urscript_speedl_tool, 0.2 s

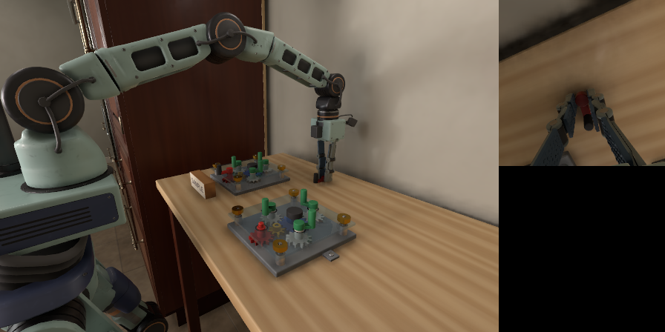R 238 307 793, 1 100 -1, 39 -1 -92, 21. Base. Camera 332, -1 32 95, 100 4 0

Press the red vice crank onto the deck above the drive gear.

speedl(in_tool([0.001, 0.001, -0.110, 0.00, 0.00, 0.00]), a=5)
rq_move(234)
set_base([0.000, 0.000, 0.00])
